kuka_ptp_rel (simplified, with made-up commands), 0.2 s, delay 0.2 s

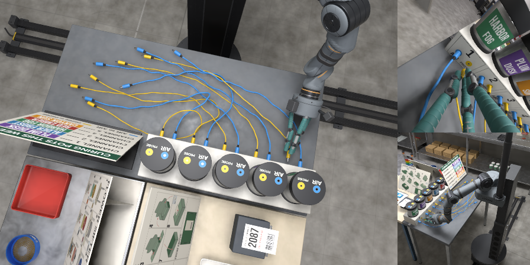R joints -85 39 104 71 68 -66 103, 559 379 47, 86 -3 -51, 51 -1 86, 14. Torso joints 950. Base. Camera 773 46 1058, -20 -1 -98, -19 98 3

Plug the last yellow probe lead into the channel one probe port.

PTP_REL {A1 0.76, A2 -0.46, A3 0.21, A4 -1.14, A5 0.32, A6 0.50, A7 -1.09}
GRIP(0.0)
